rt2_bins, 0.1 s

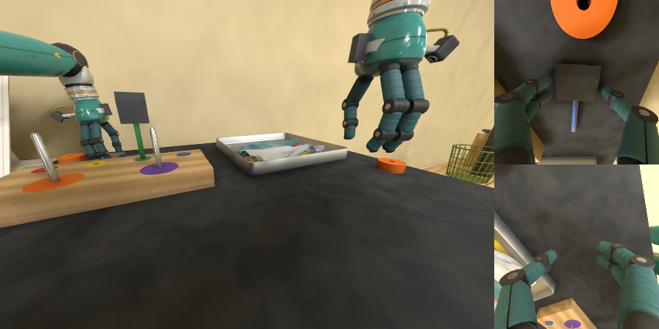R 457 -188 111, 1 1 -100, -100 0 -1, 61, tips 0 -39 146, 12 39 147, -12 39 147. L 658 399 23, 4 -14 -99, 96 27 0, 76, tips 0 48 146, 12 -46 147, -12 -46 147. Base. Head 0 20. Camera 192 0 157, 94 0 -34, 0 -100 0

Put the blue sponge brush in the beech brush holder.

0 128 128 128 128 128 128 132 128 128 128 128 128 128 128 128 128 128 128 127 128 128 128 100 128 128 128 128 128 128 128 128 128 128 128 128 128 128
